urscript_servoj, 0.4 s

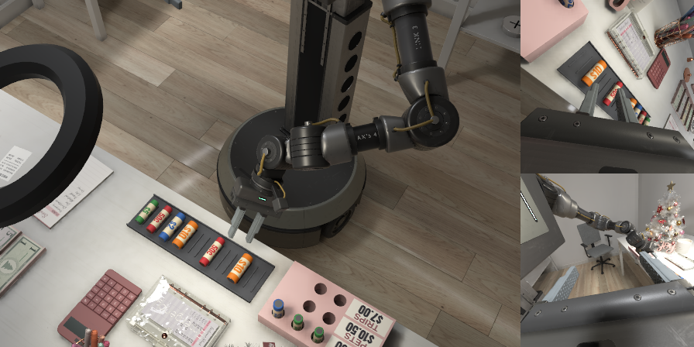R joints 26 49 -36 142 -39 8 -117, 315 -61 367, -3 99 -10, 100 4 5, 110. L joints 39 51 -60 102 -37 -53 -33, 583 349 95, 63 6 -78, 59 -68 42, 32. Torso joints 800. Camera 993 811 1209, -41 -40 -82, -70 71 0
servoj([0.4588, 0.8515, -0.6285, 2.4848, -0.6795, 0.1403, -2.0437]) # right
rq_move(0) # right
servoj([0.6793, 0.8831, -1.0436, 1.7796, -0.6543, -0.9262, -0.5846]) # left
rq_move(182) # left
set_torso([0.800])

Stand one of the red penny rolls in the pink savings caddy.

servoj([0.4600, 0.8505, -0.6290, 2.4862, -0.6802, 0.1383, -2.0427]) # right
servoj([0.8322, 0.7172, -1.2119, 1.6685, -0.8617, -0.9980, -0.9433]) # left
